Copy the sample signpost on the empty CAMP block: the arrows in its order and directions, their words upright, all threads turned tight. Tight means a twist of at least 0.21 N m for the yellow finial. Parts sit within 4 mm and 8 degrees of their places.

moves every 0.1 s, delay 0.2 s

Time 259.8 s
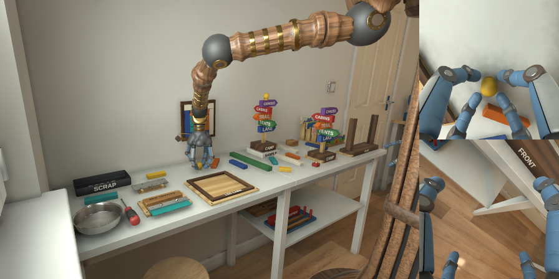C515 R779621583467577554587501550195t500390679i609500679m500609679r391500679e723573479 L493613546500600500411500546048t500534679i533500679m500466679r466500679e513482462

Lt500495500i495500500m500505500r505500500
hold
Lt500495500i494500500m500506500r505500500
Lt500495500i494500500m500506500r506500500
Lt500495500i494500500m500506500r505500500
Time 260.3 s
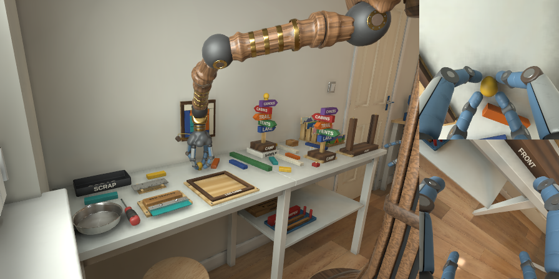C515 R779621583467577554587501550195t500390679i609500679m500609679r391500679e723573479 L493613546500600500411500546039t500529679i529500679m500471679r471500679e513483462

Lt500495500i494500500m500506500r506500500
Lt500495500i494500500m500506500r506500500
Lt500499499i497500499m500503499r502500499
Lt500496497i493500496m500507496r506500496
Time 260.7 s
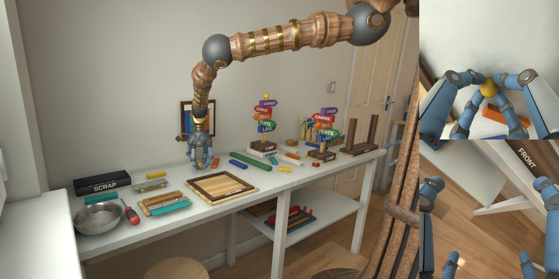C515 R779621583467577554587501550195t500390679i609500679m500609679r391500679e723573479 L493613546500600500411500546029t500525679i524500680m500476680r475500680e513483462

Lt500493495i489500493m500511493r511500493
L501493500t500492496i488500494m500512494r512500494e499494504
L501481500
L506468501500497500500m500511495r511500495
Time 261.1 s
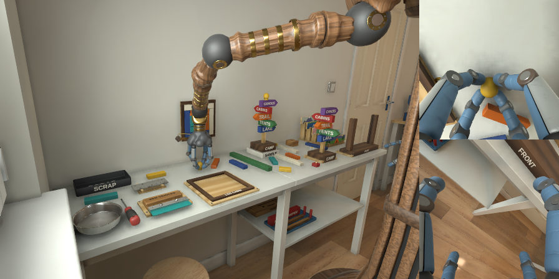C515 R779621583468577554587501550195t500390679i609500679m500609679r391500679e723573479 L493613546500600500411500546027t500524678i523500679m500477679r476500678e513481463

L513458502500492500500e496473496
L525459505500485500500e497470498
L539467509500477500500e499474503
Re500499500 L549475512499472500500e500481510
